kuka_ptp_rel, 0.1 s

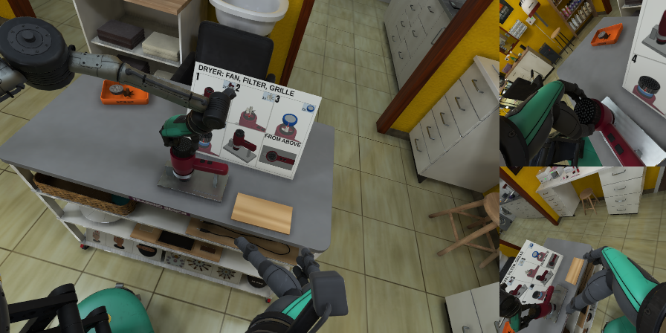R joints 59 61 -29 124 -107 78 -66, 483 -147 379, 25 83 -50, 78 -48 -39, 96, tips 15 -12 123, 21 106 124, 4 106 125, -13 107 122, -28 104 102. L joints 109 30 -119 73 97 -110 158, 512 267 173, -1 0 -100, 53 -85 -1, 51, tips 15 -13 124, 24 -79 125, 6 -78 125, -10 -40 62, -21 -39 56. Torso joints 324. Base. Camera 322 -208 760, 44 44 -79, 83 -53 16

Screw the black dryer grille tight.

R: PTP_REL {A1 -0.09, A2 -0.03, A3 -0.07, A4 -0.04, A5 -0.09, A6 -0.08, A7 -0.03}
L: PTP_REL {A1 1.74, A2 2.33, A3 -1.01, A4 6.09, A5 -5.04, A6 3.55, A7 -7.19}
L: GRIP(36.1)
